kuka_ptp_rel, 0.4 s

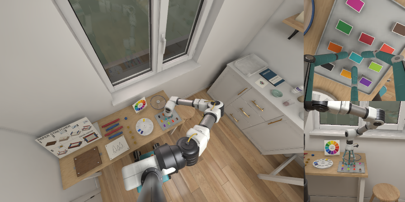R joints 61 64 -99 99 -111 58 36, 389 -313 788, 0 0 -100, -99 -11 0, 34, tips 0 -23 200, 21 12 199, -20 12 199. Torso joints 490. Base. Camera 36 -32 1996, 44 -15 -89, -33 -94 0

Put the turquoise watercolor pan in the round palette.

PTP_REL {A1 -1.07, A2 -0.92, A3 -0.19, A4 -1.40, A5 -0.49, A6 -1.16, A7 0.01}
GRIP(34.4)
